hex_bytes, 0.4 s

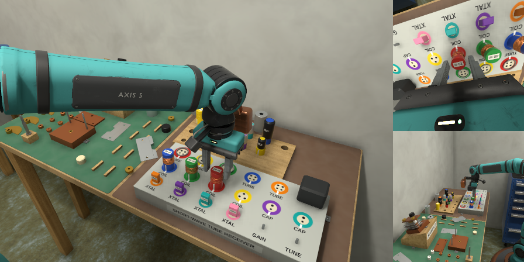R 45 495 507, 0 100 0, -87 0 49, 46. Camera 598, -1 59 81, 100 1 0

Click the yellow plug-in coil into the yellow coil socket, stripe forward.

4B9A647048017FF97595F
